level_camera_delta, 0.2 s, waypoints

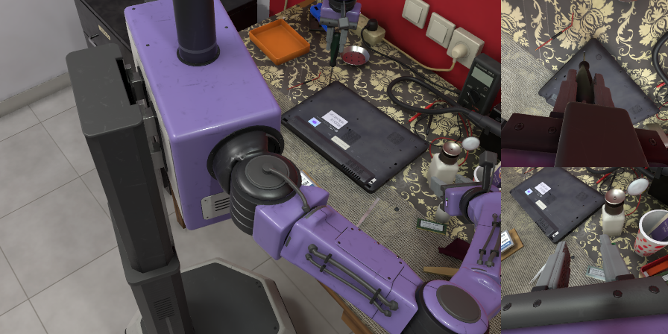R 405 918 697, -9 58 81, 99 0 10, 42. L 220 936 1173, -1 100 -1, 97 0 -25, 23. Base. Camera 1096, 0 78 63, 100 1 0

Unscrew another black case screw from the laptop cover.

R499500500 L496502500500415500477 B500500500
